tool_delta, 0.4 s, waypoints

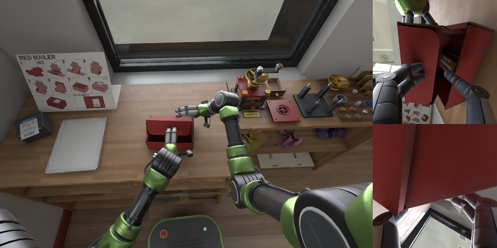R -19 714 508, -93 38 3, -36 -86 -36, 67, tips 0 -43 145, 12 42 146, -12 41 146. L -61 692 377, 0 41 91, 1 91 -41, 39, tips 0 27 145, 12 -32 146, -12 -27 145. Base. Camera 819, 0 84 54, 100 0 0

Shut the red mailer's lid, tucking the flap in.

R506500501499500490499t500501500i500500500m500500500 L501519497473500500507t500505500i500498500m500497501 B500500500
